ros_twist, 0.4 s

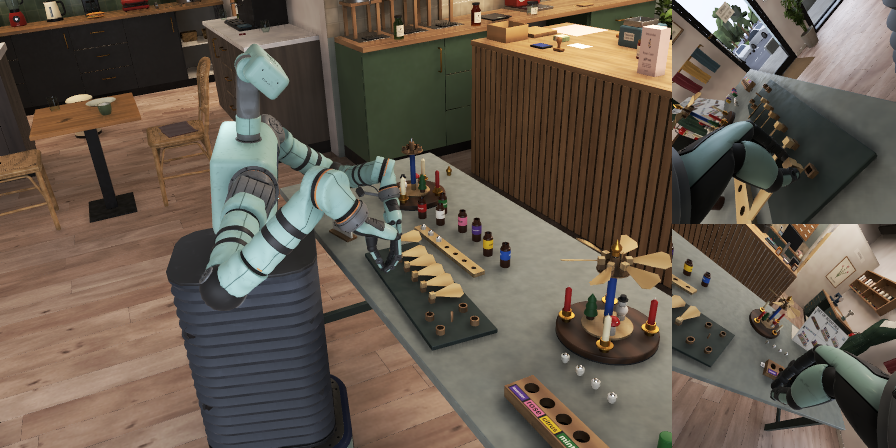R 320 -546 311, 0 1 -100, 100 -8 0, 0, tips 12 36 104, 18 44 105, 3 41 105. L 415 10 60, 0 0 -100, -21 98 0, 1, tips 13 -30 104, 13 -51 105, 6 -37 55. Base. Camera 207 -1564 928, 2 89 -45, 99 -8 -10

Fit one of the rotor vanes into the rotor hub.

right_twist: {linear: {x: 0.000, y: 0.000, z: 0.000}, angular: {x: 0.00, y: 0.00, z: 0.00}}
right_gripper: {position: 0.000}
right_thumb: {thumb_x: 0.000, thumb_y: 0.000, thumb_z: 0.000}
right_index: {index_x: 0.000, index_y: 0.000, index_z: 0.000}
right_middle: {middle_x: 0.000, middle_y: 0.000, middle_z: 0.000}
left_twist: {linear: {x: 0.149, y: 0.081, z: 0.094}, angular: {x: -0.01, y: 0.00, z: 0.18}}
left_gripper: {position: 0.000}
left_thumb: {thumb_x: 0.000, thumb_y: 0.000, thumb_z: 0.000}
left_index: {index_x: 0.000, index_y: 0.000, index_z: 0.000}
left_middle: {middle_x: 0.000, middle_y: -0.003, middle_z: -0.004}
cmd_vel: {linear: {x: 0.000, y: 0.000}, angular: {z: 0.000}}
